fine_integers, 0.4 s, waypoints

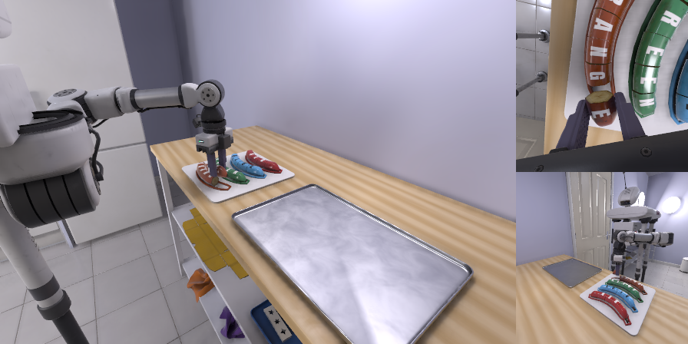R 587 176 66, 0 0 -100, 90 43 0, 33. Base. Camera 326 -458 379, 49 76 -43, 84 -55 -2
58741,17552,6618,-16698,-26596,24,3294,0,0,0

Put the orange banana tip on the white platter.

58738,17589,4866,-16695,-26596,21,3235,-16,-24,-2
